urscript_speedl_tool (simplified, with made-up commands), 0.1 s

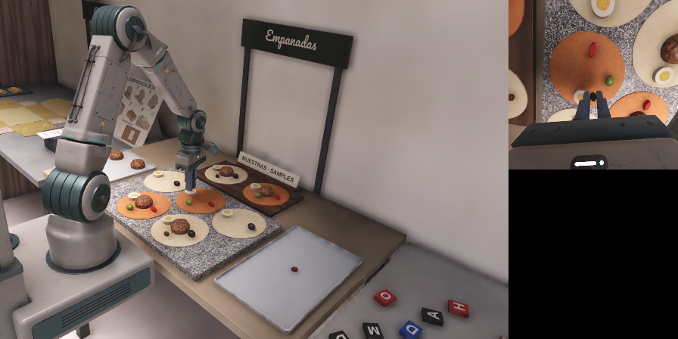R -153 598 1129, 1 100 -1, -39 0 -92, 12. Base. Camera 1489, 4 42 91, 100 -9 0

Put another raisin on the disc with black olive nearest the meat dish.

speedl(in_tool([-0.246, -0.019, 0.000, -0.01, 0.01, 0.49]), a=5)
rq_move(232)
set_base([0.000, 0.000, 0.00])
